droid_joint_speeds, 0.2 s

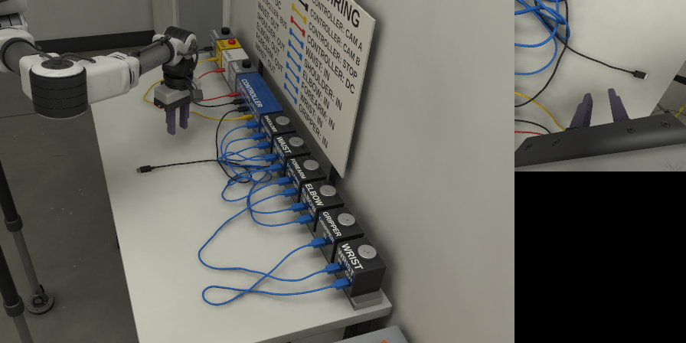R joints 78 98 -97 127 94 -82 -72, 599 -99 886, -5 -1 -100, -86 -51 5, 30. Torso joints 644. Base. Camera 383 -1231 1696, 28 72 -64, 95 -32 6

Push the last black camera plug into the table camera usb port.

[0.28, 0.01, 0.01, 0.15, 0.10, -0.13, -1.49, 0.73, -0.004, 0.000, 0.000, 0.00]
